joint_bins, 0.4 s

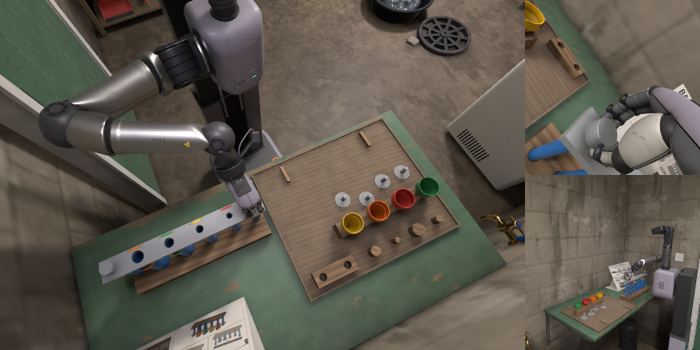R joints 134 67 53 137 -117 -68 73, 441 -158 215, 7 -4 -100, 100 1 7, 24, tips 11 19 104, 21 56 105, 6 55 105, -8 37 47. Torso joints 812. Base. Camera 616 -201 869, -33 15 -93, 49 87 -3

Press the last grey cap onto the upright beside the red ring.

128 128 128 128 128 128 128 121 128 118 129 128 138 128 129 139 129 128 128 130 128 128 128 128
